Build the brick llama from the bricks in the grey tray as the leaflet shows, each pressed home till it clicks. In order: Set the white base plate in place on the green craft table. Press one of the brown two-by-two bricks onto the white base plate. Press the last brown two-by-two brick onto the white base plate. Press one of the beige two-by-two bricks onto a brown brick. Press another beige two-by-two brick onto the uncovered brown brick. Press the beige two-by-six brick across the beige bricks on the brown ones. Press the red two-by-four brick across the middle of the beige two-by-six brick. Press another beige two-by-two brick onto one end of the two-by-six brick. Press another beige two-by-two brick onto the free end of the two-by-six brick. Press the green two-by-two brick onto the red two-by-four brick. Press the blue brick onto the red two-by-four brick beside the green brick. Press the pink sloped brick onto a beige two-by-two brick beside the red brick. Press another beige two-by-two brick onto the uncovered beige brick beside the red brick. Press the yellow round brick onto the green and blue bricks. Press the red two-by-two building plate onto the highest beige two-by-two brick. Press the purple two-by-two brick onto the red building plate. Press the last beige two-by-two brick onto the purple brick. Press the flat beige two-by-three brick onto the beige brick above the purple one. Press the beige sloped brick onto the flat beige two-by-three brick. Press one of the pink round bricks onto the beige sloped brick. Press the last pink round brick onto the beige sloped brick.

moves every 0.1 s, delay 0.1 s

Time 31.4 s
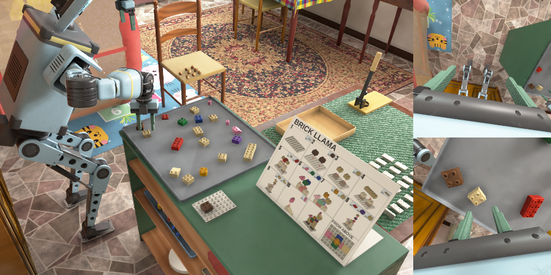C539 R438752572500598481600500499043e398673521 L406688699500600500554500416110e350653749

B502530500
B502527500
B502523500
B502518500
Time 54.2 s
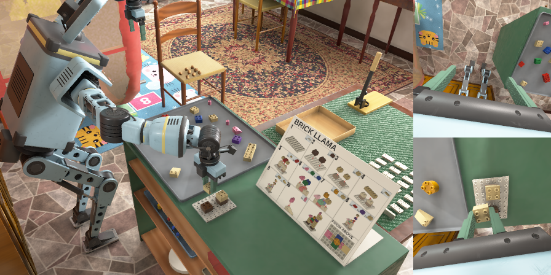C539 R504748477500600500563500422030e429688494 L423688668500600500554500416110e366652718

R498515488500505500500e502504501
R499510496
R500503499
hold
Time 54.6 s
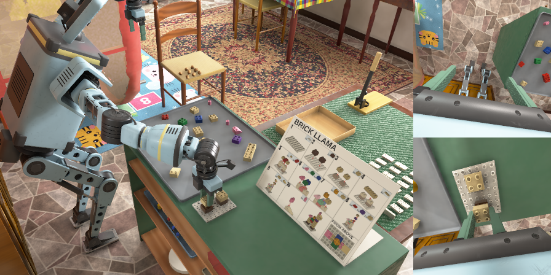C539 R502753469500600500555500417030e430690494 L423688668500600500554500416110e366653718

hold
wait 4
R500503500499501500500
R500506500
R500506500
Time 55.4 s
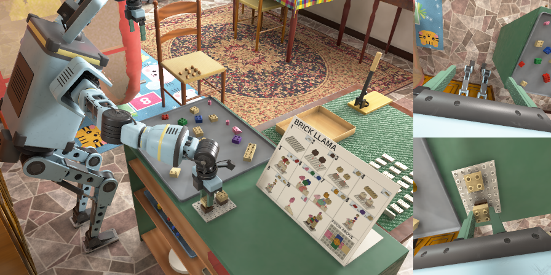C539 R502754469500600499555499416030e430690494 L423688668500600500554500416110e366653718

R500504500
R500503500
R500504500
R500510500
